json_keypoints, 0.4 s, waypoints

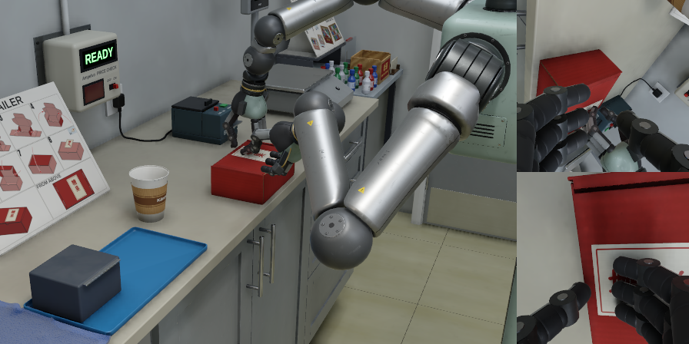R 654 -85 999, 18 1 -98, -98 -4 -18, 17, tips 0 -20 145, 23 18 146, 0 15 146, -23 17 146. L 500 111 1062, 73 -38 -57, 68 32 66, 23, tips 0 21 145, 23 -20 147, 0 -20 147, -23 -20 147. Base. Camera -88 1413 1598, 39 -84 -37, -90 -43 2
{"right": {"points": [631.8, -85.6, 1116.7, 672.3, -83.9, 1002.2, 635.6, -85.3, 995.3], "thumb": [0.0, -19.7, 145.0], "index": [23.0, 17.8, 145.6], "middle": [0.0, 15.2, 146.0], "ring": [-23.0, 17.1, 145.7]}, "left": {"points": [412.4, 156.5, 1130.6, 514.7, 118.4, 1076.4, 485.3, 104.5, 1047.9], "thumb": [0.0, 21.1, 144.6], "index": [23.0, -19.8, 146.7], "middle": [0.0, -19.8, 146.7], "ring": [-23.0, -20.1, 146.6]}, "base": [0.0, 0.0, 0.000]}

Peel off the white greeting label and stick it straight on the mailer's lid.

{"right": {"points": [614.4, -87.5, 1112.4, 657.1, -85.6, 998.3, 615.6, -87.1, 990.6], "thumb": [0.0, -18.9, 144.6], "index": [23.0, 20.6, 147.5], "middle": [0.0, 20.3, 146.9], "ring": [-23.0, 18.7, 147.3]}, "left": {"points": [411.8, 156.0, 1130.9, 514.1, 117.8, 1076.7, 484.7, 104.0, 1048.1], "thumb": [0.0, 20.7, 144.4], "index": [23.0, -20.1, 146.8], "middle": [0.0, -20.4, 146.6], "ring": [-23.0, -20.8, 146.7]}, "base": [-0.1, 0.0, 0.000]}
